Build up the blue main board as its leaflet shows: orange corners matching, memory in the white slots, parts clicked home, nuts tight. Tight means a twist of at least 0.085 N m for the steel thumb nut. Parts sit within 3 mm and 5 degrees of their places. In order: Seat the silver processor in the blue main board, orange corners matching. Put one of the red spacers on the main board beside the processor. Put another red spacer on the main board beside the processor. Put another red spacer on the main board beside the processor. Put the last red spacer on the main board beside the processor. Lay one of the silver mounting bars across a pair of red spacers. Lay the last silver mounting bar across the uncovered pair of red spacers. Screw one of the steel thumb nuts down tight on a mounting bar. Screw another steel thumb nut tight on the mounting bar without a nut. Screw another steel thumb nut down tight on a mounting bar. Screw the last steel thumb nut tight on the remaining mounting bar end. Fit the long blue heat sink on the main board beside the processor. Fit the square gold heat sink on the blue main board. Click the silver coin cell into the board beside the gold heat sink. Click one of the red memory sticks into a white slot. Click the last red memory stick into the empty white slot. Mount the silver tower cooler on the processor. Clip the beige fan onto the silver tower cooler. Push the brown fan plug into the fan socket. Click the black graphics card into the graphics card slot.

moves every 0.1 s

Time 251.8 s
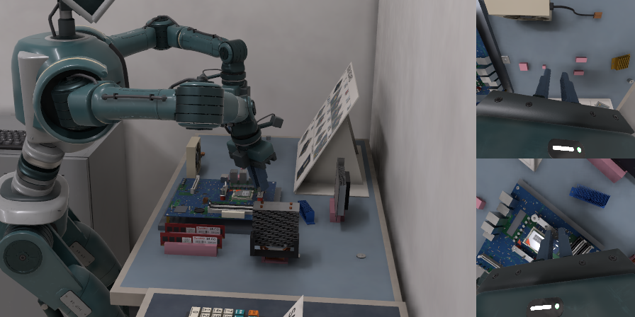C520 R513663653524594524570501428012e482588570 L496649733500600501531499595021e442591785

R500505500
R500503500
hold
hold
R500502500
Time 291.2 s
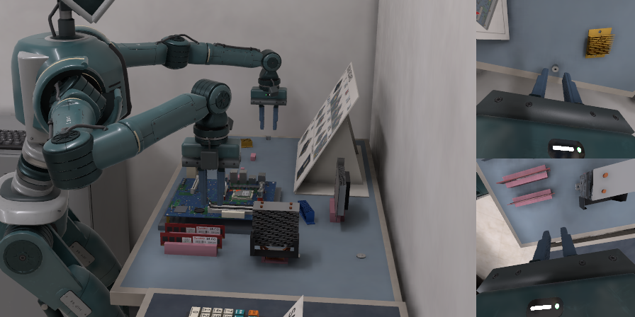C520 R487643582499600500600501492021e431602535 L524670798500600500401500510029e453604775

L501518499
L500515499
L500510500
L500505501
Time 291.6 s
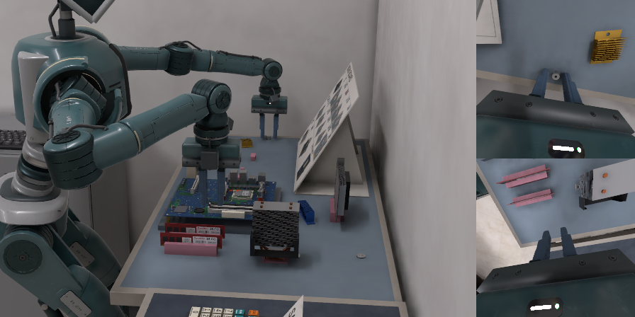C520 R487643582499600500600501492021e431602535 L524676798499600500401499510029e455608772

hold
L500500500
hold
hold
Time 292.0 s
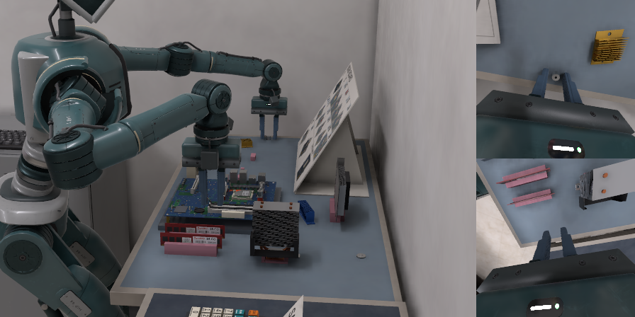C520 R487643582499600500600501492021e431602535 L524676798499600500401499510029e455608772

L500500500500500500471
hold
hold
hold
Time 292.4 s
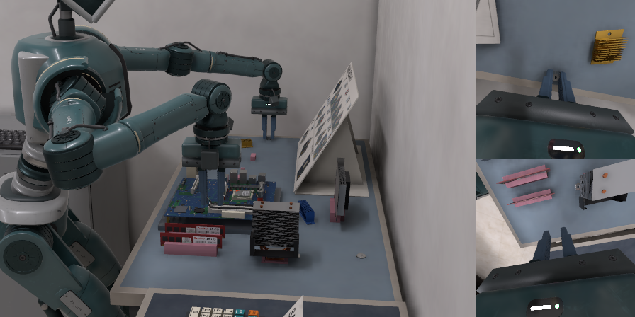C520 R487643582499600500600501492021e431602535 L524676798499600500401499510013e455608772

hold
hold
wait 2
L500491500
L500482498500498500500
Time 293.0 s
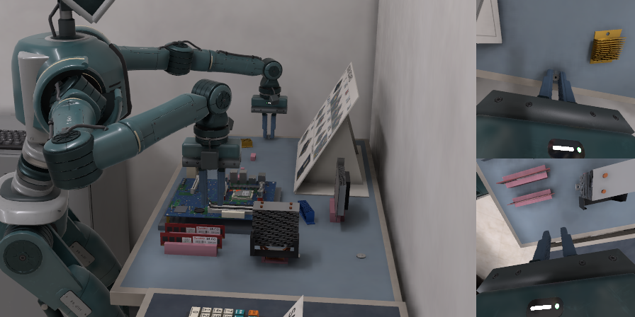C520 R487643582499600500600501492021e431602535 L524674798499600500401499510012e455608773

L497477485500490499500
L493478470500481500500
L490480459500473500500e480481521
L488484451499469500500e486483515
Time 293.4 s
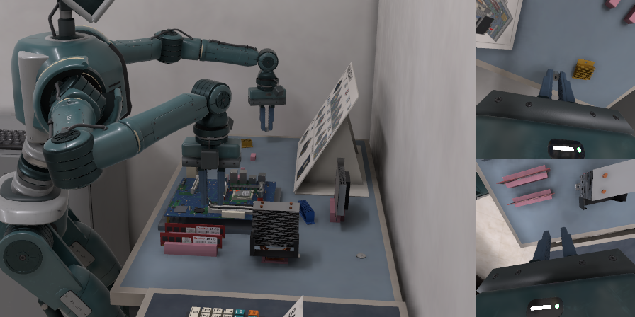C520 R487643582499600500600501492021e431602535 L521665785500600501402500479012e447600781

L487488448499467500500
L487489448499466501500
L487489448499466501500
L488489447499466500500
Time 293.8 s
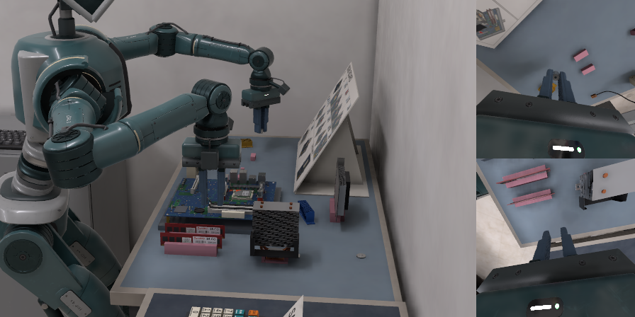C520 R487643582499600500600501492021e431602535 L515660763500600500424500436012e444596784

L487491446499465500500e506491495
L487492446499465501500e507490493
R500500500 L487493447499466501500e511494490
L487494447499465501500e514494487
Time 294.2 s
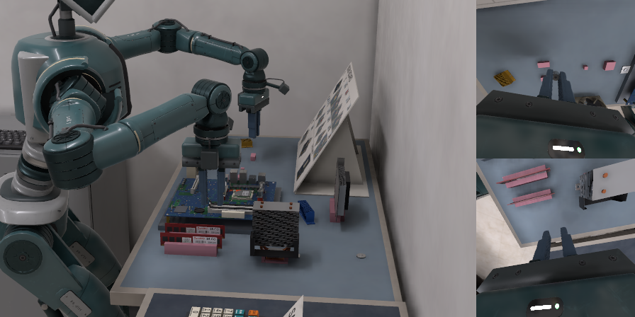C520 R487643582499600500600501492021e431602535 L510657740500600500465500406012e447593782

L487495447499466501500
L487496447500465500500
L487497446500465500500
L487497447499465500500e519494476
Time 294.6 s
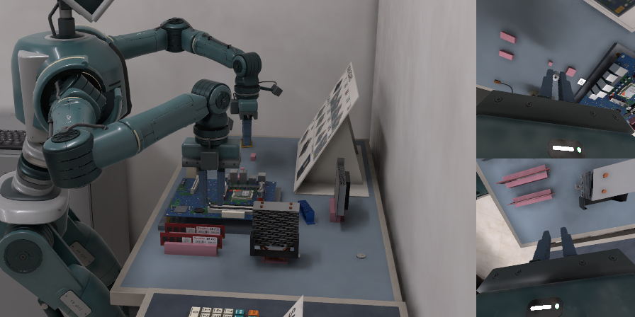C520 R486643582499600500600501492021e431602535 L504656718500600500515500401012e454591774

L487499447499465501500
L486499447499465501500
L486500446499465500500
L487502447500465500500
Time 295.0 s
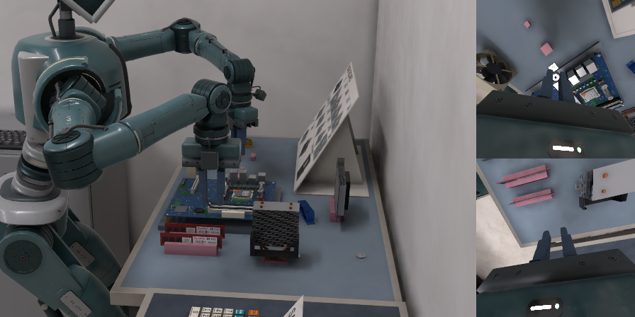C520 R486643582499600500600501492021e431602535 L499655695500600500562500421012e462589762

L487503447500465501500e518497462
L487504449499466501500e515495462
L488504452499468500500e513498461
L489505456500471500500
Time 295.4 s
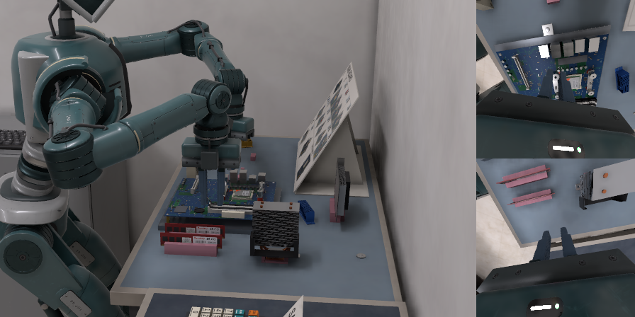C520 R486643582499600500600501492021e431602535 L493657673499600500591501459012e469588745

L492507470500480500500
L496510485499489500500
L499507495
hold
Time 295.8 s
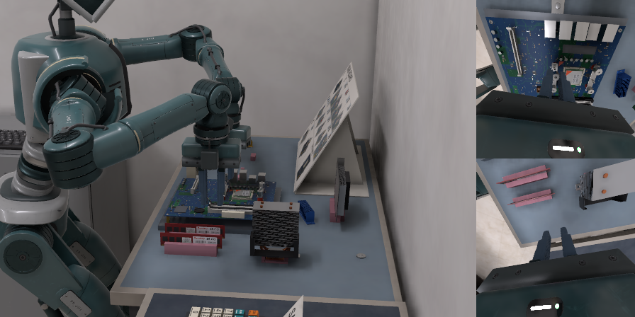C520 R487643582499600500600501492021e431602535 L492660667499600499596500473012e471590738

hold
hold
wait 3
L499502502501500500500
L499504504
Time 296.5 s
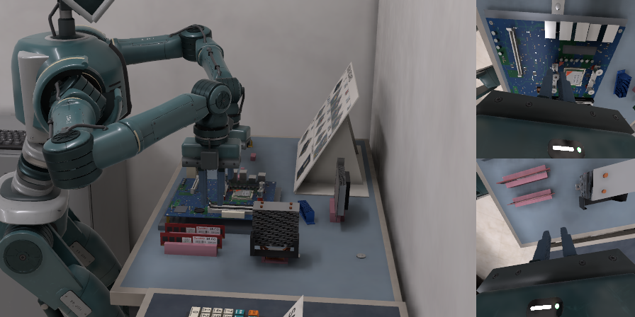C520 R487643582499600500600501492021e431602535 L492661668499600500596501473012e471590738

L499505503501500499500
L500505502
L499505501501500500500
L500505500
